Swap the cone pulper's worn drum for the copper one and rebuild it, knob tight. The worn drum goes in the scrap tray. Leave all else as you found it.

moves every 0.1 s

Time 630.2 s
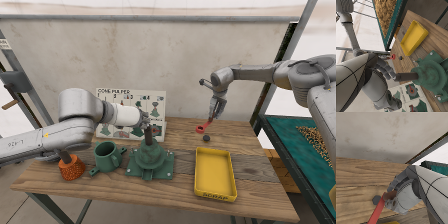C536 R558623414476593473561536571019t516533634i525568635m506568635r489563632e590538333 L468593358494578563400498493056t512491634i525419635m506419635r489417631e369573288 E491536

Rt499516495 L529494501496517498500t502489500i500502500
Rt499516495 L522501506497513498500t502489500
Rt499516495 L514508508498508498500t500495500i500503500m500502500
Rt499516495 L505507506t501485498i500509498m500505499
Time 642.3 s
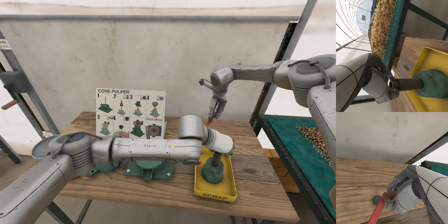C536 R558623413476593473561536571019t516533634i525568635m506568635r489563632e590538333 L552622353522580556406502535013t515470634i517430636m507451567r489453560e432584316 E491536

Rt500516495 Lt499507500i500491500m500500502r500502505
Rt500516495 Lt498509500i499491499m500502508r500503507
Rt500516495 Lt499506500m500501509r500503507
Rt500516495 Lt500502500i500498500m500501508r500501506
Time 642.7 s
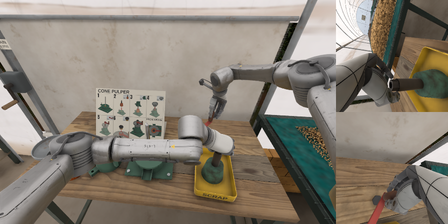C536 R558623413476593473561536571019t516533634i525568635m506568635r489563632e590538333 L552622352522580556406502534025t514478634i516420635m507453575r489456567e432584317 E491536

Rt500516495 Lm500500505
Rt500516495 L497493495m500500503
Rt500516495 L494483488i500501500r500500501
Rt500516495 L488475482500499500500r500500501
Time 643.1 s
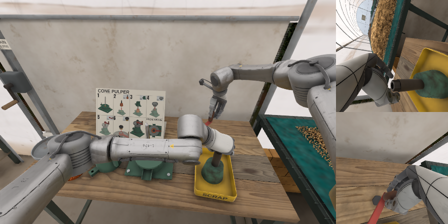C536 R558623413476593473561536571019t516533634i525568635m506568635r489563632e590538333 L551621351522580556406502534026t514478634i517420635m507453579r489456570e431583317 E491536

Rt500516495 L480471478500498500500
Rt500516495 L467474481500495500500
Rt500516495 L454482488500493500500
Rt500516495 L445491495500491500500
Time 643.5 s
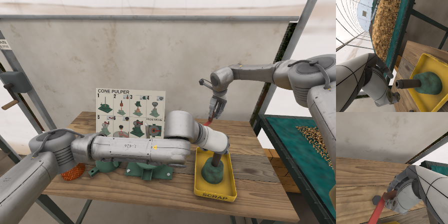C536 R558623414476593473561536571019t516533634i525568635m506568635r489563632e590538333 L538610344519580557404502529025t514478634i517420635m507453580r489456571e419581316 E491536

Rt500516495 L442496499499489500500
Rt500516494 L442499500499489501500
Rt500516494 L442499500500489501500
Rt500516495 L442499500500489501500
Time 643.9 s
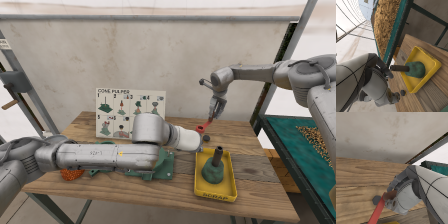C536 R558623414476593473561536571018t516533634i525568635m506568635r489563632e590538333 L515608344510580559401502514025t514478634i517420635m507453580r489456571e400583308 E491536

Rt500516495 L442499500500489501500
Rt500516495i498490497 L442499500500489501500
Rt500516495 L442499500500488501500
Rt500516495 L441499501500488501500
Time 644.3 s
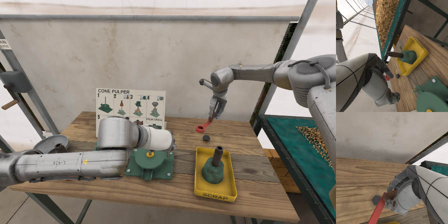C536 R558623414476593473561536571019t516533634i525568635m506568635r489563632e590538333 L491608345500580560400502498025t514478634i517420635m507453580r489456571e382583297 E491536

Rt500516495 L442499501500489501500
Rt500516495 L442500501500489501500
Rt500516495 L442499500500488501500
Rt500516495 L443499500500488501500
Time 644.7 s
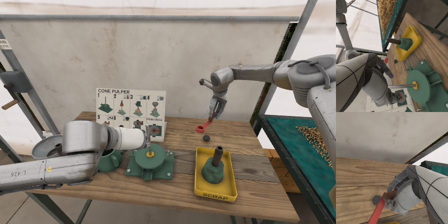C536 R558623414476593473561536571019t516533634i525568635m506568635r489563632e590538333 L467608346490580559402501482025t514478634i517420635m507453580r489456571e366580282 E491536

Rt500516495 L443499500500489501500
Rt500516495 L443499501500489500500
Rt500516495 L443498501500489500500
Rt500516495 L444498501500489501500
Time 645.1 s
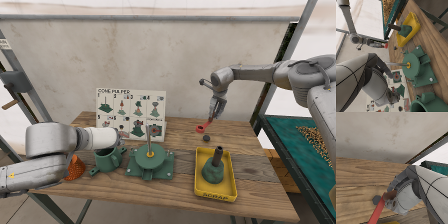C536 R558623414476593473561536571019t516533634i525568635m506568635r489563632e590538333 L443608346481580557406501467025t514478634i517420635m507453580r489456571e354573265 E491536

Rt500516495 L444498501500489501500
Rt500516495 L444499501500489501500e484477465
Rt500516495 L443500501500489501500e487475467
Rt500516495 L443500502500489501500e490478470
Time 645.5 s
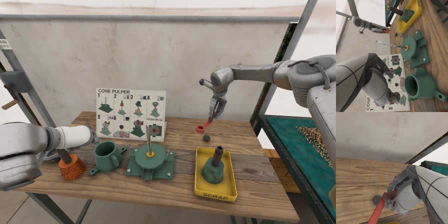C536 R558623414476593473561536571019t516533634i525568635m506568635r489563632e590538333 L419608347472580553412500453025t514478634i517420635m507453580r489456571e347563249 E491536

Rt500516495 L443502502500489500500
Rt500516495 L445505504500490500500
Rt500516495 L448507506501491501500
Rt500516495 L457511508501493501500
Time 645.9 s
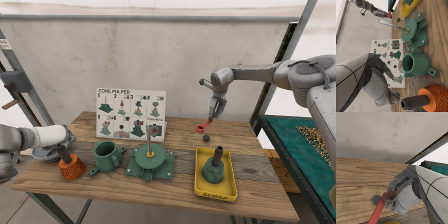C536 R558623414476593473561536571019t516533634i525568635m506568635r489563632e591538333 L395610349465580548419500441025t514478634i517420635m507453580r489456571e344556238 E491536

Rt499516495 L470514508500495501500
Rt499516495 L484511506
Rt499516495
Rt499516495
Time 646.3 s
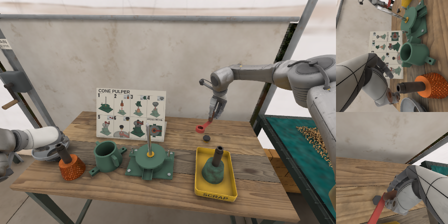C536 R558623414476593473561536571019t516533634i525568635m506568635r489563632e591538333 L387614352462580547422500437025t514478634i517420635m507453580r489456571e344558237 E491536

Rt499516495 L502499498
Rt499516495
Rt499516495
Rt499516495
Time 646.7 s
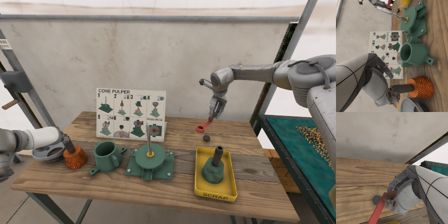C536 R558623414476593473561536571019t516533634i525568635m506568635r489563632e590538333 L387614352462580547422500437025t514478634i517420635m507453580r489456571e344558237 E491536

Rt499516495 L501497501
Rt499516495 L501493509
Rt499516495 L501490518
Rt499516495 L498492527
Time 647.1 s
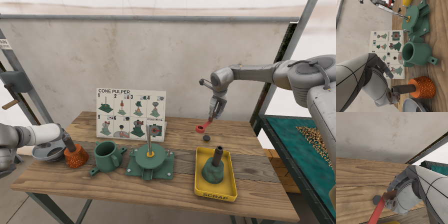C536 R558623414476593473561536571019t516533634i525568635m506568635r489563632e591538333 L387612356462580547422500437025t514478634i517420635m507453580r489456571e345558241 E491536

Rt499516495 L496497531
Rt499516495 L494504524
Rt499516495 L494508514
Rt499516495 L497505504
